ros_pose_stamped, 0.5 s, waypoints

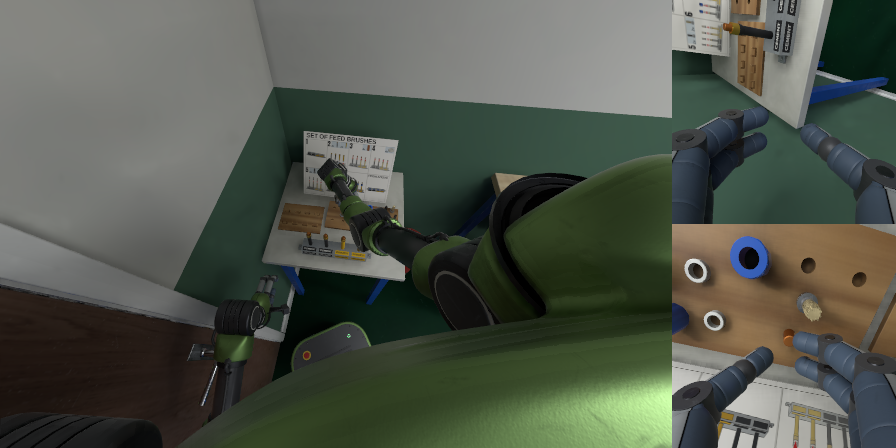R 643 -303 66, 0 0 -100, 21 98 0, 16, tips 0 -17 146, 12 16 146, -12 16 147. L 350 92 193, 67 -33 -66, -60 29 -75, 26, tips 0 22 145, 12 -21 147, -12 -21 147. Base. Head -22 60. Camera 95 -26 924, 46 -19 -87, -38 -92 0
right_pose: {position: {x: 0.6425, y: -0.3034, z: 0.0657}, orientation: {x: 0.105, y: 0.995, z: -0.002, w: 0.001}}
right_gripper: {position: 0.0160}
right_thumb: {thumb_x: 0.0000, thumb_y: -0.0174, thumb_z: 0.1459}
right_index: {index_x: 0.0115, index_y: 0.0157, index_z: 0.1461}
right_middle: {middle_x: -0.0115, middle_y: 0.0158, middle_z: 0.1468}
left_pose: {position: {x: 0.3498, y: 0.0925, z: 0.1935}, orientation: {x: -0.485, y: 0.773, z: -0.348, w: 0.217}}
left_gripper: {position: 0.0257}
left_thumb: {thumb_x: 0.0000, thumb_y: 0.0220, thumb_z: 0.1452}
left_index: {index_x: 0.0115, index_y: -0.0208, index_z: 0.1466}
left_middle: {middle_x: -0.0115, middle_y: -0.0208, middle_z: 0.1466}
base: {forward: 0.0000, left: 0.0000, turn_left: 0.000}
head: {pan: -0.392, tilt: 1.044}

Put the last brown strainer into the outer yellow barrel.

right_pose: {position: {x: 0.6429, y: -0.3011, z: 0.0347}, orientation: {x: 0.105, y: 0.994, z: 0.003, w: -0.002}}
right_gripper: {position: 0.0161}
right_thumb: {thumb_x: 0.0000, thumb_y: -0.0173, thumb_z: 0.1459}
right_index: {index_x: 0.0115, index_y: 0.0160, index_z: 0.1460}
right_middle: {middle_x: -0.0115, middle_y: 0.0163, middle_z: 0.1467}
left_pose: {position: {x: 0.3499, y: 0.0926, z: 0.1934}, orientation: {x: -0.484, y: 0.773, z: -0.347, w: 0.217}}
left_gripper: {position: 0.0260}
left_thumb: {thumb_x: 0.0000, thumb_y: 0.0223, thumb_z: 0.1453}
left_index: {index_x: 0.0115, index_y: -0.0208, index_z: 0.1470}
left_middle: {middle_x: -0.0115, middle_y: -0.0208, middle_z: 0.1470}
base: {forward: 0.0001, left: 0.0000, turn_left: 0.000}
head: {pan: -0.389, tilt: 1.042}
